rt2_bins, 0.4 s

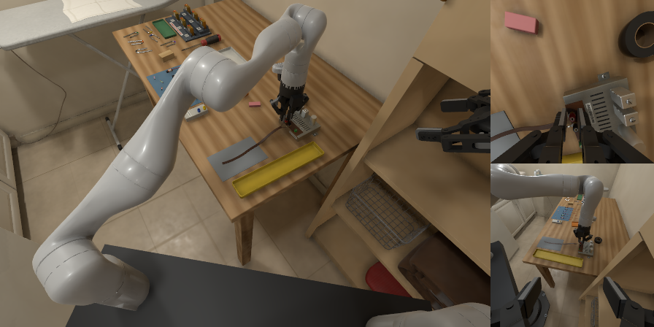R 369 -267 362, 50 60 -62, 79 -61 5, 85. L 653 -29 57, 0 0 -100, 41 -91 0, 16. Camera 14 12 674, 56 9 -83, 16 -99 0

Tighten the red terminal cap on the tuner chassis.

0 128 128 128 128 128 128 0 127 130 128 128 128 209 208
